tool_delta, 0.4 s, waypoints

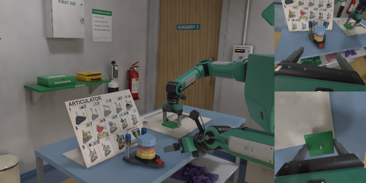R 210 467 1349, 0 100 0, 74 0 -67, 85. L 168 384 850, -42 50 76, 88 1 48, 110. Base. Camera 540, 1 21 98, 100 -3 0

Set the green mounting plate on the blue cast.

R405529454500500550490 L500499500500500500500 B500500500
